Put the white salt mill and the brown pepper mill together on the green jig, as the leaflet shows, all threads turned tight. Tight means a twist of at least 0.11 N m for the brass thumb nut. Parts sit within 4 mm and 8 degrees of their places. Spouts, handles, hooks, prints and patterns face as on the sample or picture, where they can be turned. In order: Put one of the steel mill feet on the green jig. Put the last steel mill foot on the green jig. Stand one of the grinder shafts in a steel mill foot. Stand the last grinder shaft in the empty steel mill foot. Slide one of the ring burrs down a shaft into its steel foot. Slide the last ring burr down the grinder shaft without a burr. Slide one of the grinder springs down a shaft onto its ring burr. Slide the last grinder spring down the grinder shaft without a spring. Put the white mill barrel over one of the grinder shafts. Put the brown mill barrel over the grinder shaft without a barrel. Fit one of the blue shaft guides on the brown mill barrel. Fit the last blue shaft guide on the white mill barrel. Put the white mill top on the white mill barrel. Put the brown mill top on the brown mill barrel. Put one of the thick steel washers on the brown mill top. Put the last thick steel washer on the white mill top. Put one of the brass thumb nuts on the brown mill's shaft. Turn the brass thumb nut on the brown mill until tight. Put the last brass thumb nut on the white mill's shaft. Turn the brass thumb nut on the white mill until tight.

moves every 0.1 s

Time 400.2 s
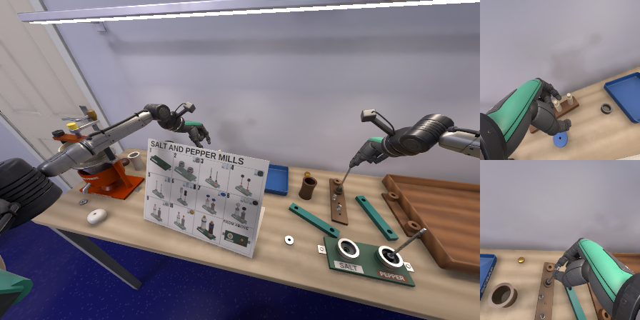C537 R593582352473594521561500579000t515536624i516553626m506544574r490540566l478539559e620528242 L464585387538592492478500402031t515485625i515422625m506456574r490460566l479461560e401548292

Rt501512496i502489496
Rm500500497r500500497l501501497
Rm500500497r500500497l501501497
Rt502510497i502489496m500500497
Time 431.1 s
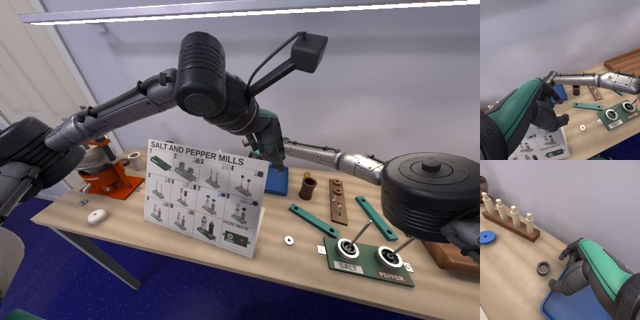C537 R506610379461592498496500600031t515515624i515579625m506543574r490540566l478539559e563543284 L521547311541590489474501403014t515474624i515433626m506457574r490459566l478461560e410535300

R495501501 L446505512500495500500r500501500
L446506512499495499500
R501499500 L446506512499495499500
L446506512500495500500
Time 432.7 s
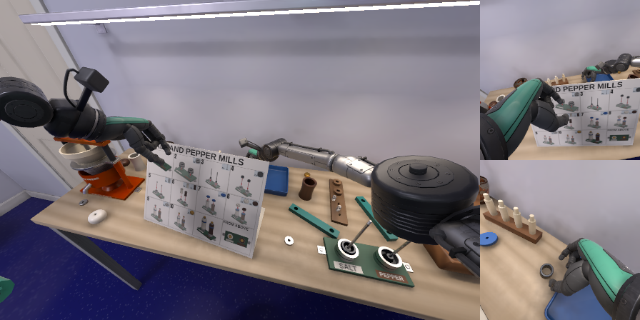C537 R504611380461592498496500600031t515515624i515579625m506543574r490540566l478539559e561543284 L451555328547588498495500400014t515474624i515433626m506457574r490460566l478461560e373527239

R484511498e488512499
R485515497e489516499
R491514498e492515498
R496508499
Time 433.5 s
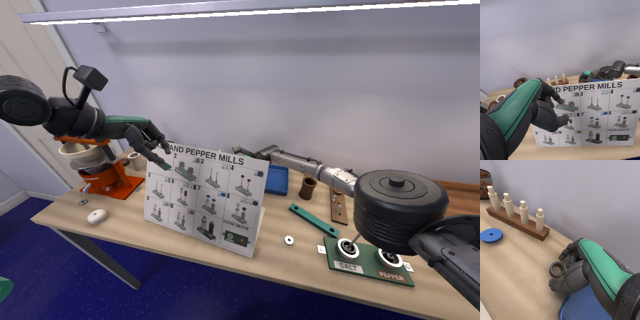C537 R498617379461592499496500600029t515517624i515578625m506543574r490540566l478539559e556549283 L451554328547588498495500400014t515474624i515433626m506457574r490460566l478461560e373527240

Rt500505500
Rt500504500i500496500
Rt500504500i500496500
Ri500496500
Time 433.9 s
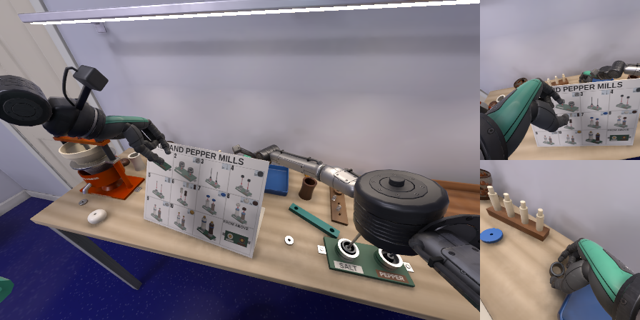C537 R498617379461592498496500600021t515522624i515572625m506543574r490540566l478539559e556549283 L451554328547588498495500400014t515474624i515433626m506457574r490460566l478461560e373527240

Rt500503500i500496500
Rt500504500i500496500
Ri500496500
Rt500501500i500498500
Rt500507498i501493498m500500498r500500499l501500499
Rt501513497i502487497m500500497r500500497l501500497
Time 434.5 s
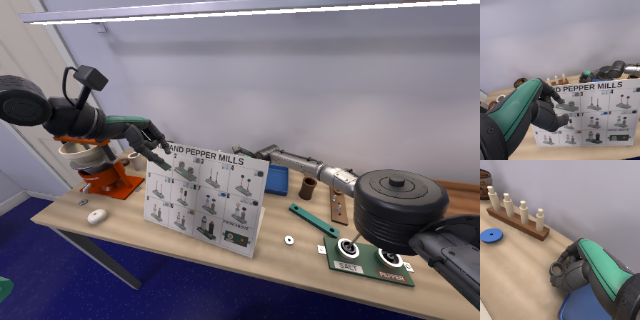C537 R498617379461592499496500600018t515523625i515570626m506543574r490540566l478539559e556549283 L451554328547588498495500400014t515474624i515433626m506457574r490460566l478461560e373527240

Rt501515496i502485496m500500497
Rt501515496m500500497r500500497l501500497
Rt501516496m500500497r500500497l501500498
Rm500500497l500500498
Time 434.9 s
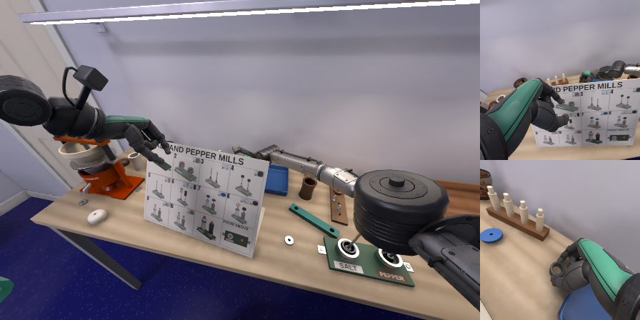C537 R498617379461592498496500600016t515525624i516568625m506544569r490540561l479539555e556549283 L451554328547588498495500400014t515474624i515433626m506457574r490460566l478461560e373527239

Rm500500497r500500497l500500498
R501498499
R505488496m500500497r500501497l500501498e517494500
R513476491500501501500e534485499
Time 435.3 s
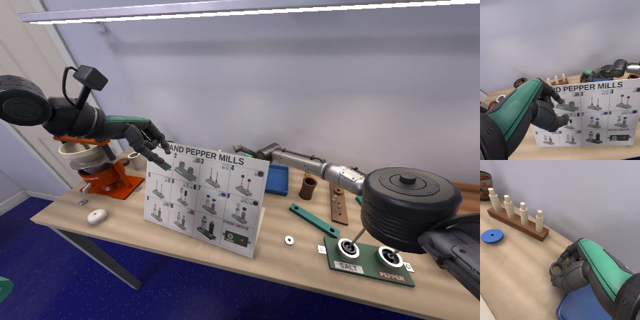C537 R500614378461592499496500600016t515525624i516568625m506544566r490540558l479540553e559548283 L451554328547588498495500400014t515474624i515433626m506457574r490460566l478461560e373527239

R524472481i502485496m500500497l500501498
R534473471m500501498r500501499
R540478465499501500500
R542481464e555476477
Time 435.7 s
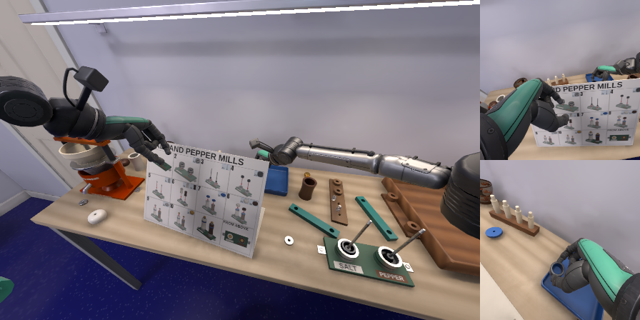C537 R514603366461592500498500600017t515525624i516568625m506544563r490541557l478541551e582538279 L451555328547588498495500400014t515474624i515433626m506457574r490460566l478461560e373527240

R542483464m500501499r499501499l500501499e550481474
R542484465499500500500e547484469
R542485464499501500500e543487466
R542483464e541488461
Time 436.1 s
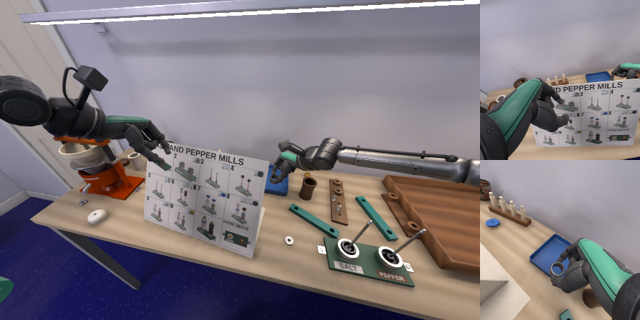C537 R532596351461592500500499600017t515525624i516568625m506545563r490542556l478542551e603531266 L451555328547588498495500400014t515474624i515433626m506457574r490460566l478461560e373528239

R542484464499501500500e538491458
R542485464e534493456
R542485465e530495454
R542484465499500501500e527496450
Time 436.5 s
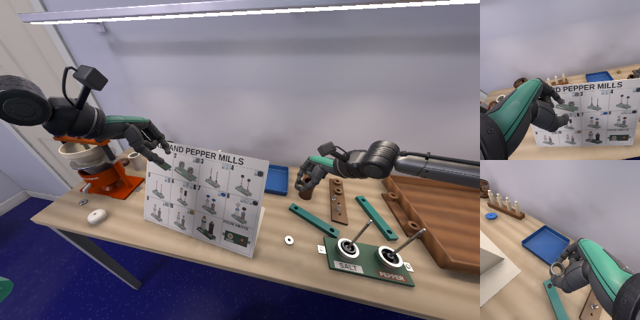C537 R550589336461592501501499600017t515525624i516568625m506545563r490542556l478542551e617528247 L451554328547588498495500400014t515474624i515433626m506457574r490460566l478461560e373527239

R542484464499501501500t502515496r500501499
R542484464499501500500
R542484464
R542484465499500500500
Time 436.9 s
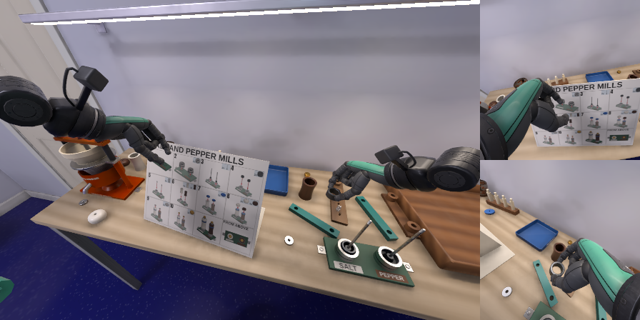C537 R568583321461592502502499600017t516525624i516568625m506545563r490543556l478542550e626529224 L451555328547588498495500400014t515474624i515433626m506457574r490460566l478461560e373527240

R542485465499501500500
R542484465
R543484464
R543484464499500500500
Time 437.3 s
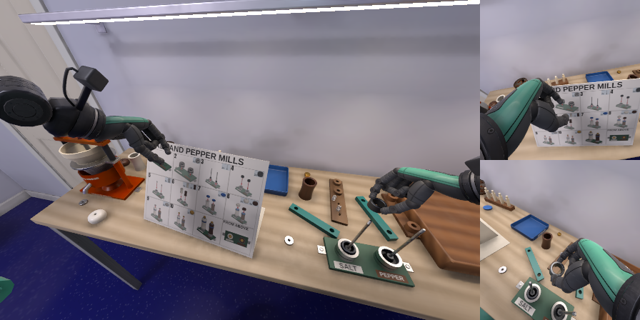C537 R585576306461592502504499600017t516525624i516568625m506545563r490543556l478542550e627535202 L451555328547588498495500400014t515474624i515433626m506457574r490460566l478461560e373527240

R543486465499501500500
R541489466e488518463
R535493471e490514473
R526496478499500501500e492509482
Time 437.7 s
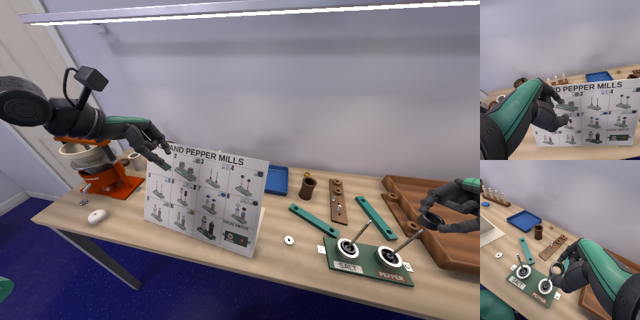C537 R601572293461592503505499600017t516525624i516568625m506545563r490543556l478542550e622541186 L451555328547588498495500400014t515474624i515433626m506457574r490460566l478461560e373527240

R515499488e496504492
hold
hold
hold
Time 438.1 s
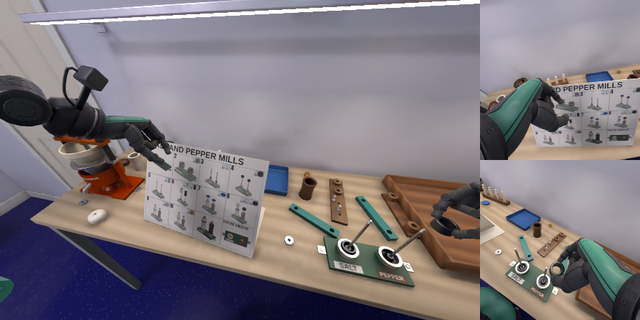C537 R603572291460592502505500600017t516525624i516568625m506545563r490543556l478542550e621542183 L451554328547588498495500400014t515474624i515433626m506457574r490460566l478461560e373527239

hold
R491501501
R482503502
R483509502
